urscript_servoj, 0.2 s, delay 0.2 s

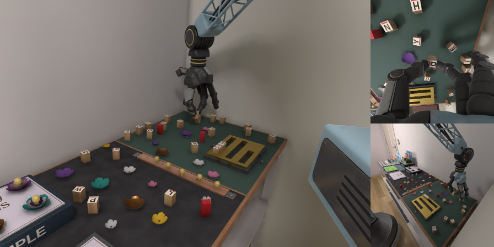R joints -23 63 10 63 -15 54 70, 831 396 82, 4 -4 -100, 83 -55 6, 14, tips 0 -20 175, 30 100 175, 0 17 177, -30 99 175. Torso joints 586. Base. Camera -102 374 394, 93 6 -37, 9 -99 6
servoj([-0.4090, 1.1046, 0.1672, 1.1014, -0.2574, 0.9421, 1.2253])
rq_move(232)
set_thumb([0.000, -0.020, 0.175])
set_index([0.030, 0.100, 0.175])
set_middle([0.000, 0.017, 0.177])
set_ring([-0.030, 0.099, 0.175])
set_torso([0.586])
set_base([0.000, 0.000, 0.0000])

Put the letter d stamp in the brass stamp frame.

servoj([-0.2783, 0.9483, 0.3172, 1.4359, -0.4339, 0.7806, 0.7192])
rq_move(255)
set_thumb([0.000, -0.003, 0.168])
set_index([0.030, 0.098, 0.175])
set_middle([0.000, -0.011, 0.164])
set_ring([-0.030, 0.098, 0.175])
set_base([0.000, 0.000, 0.0002])
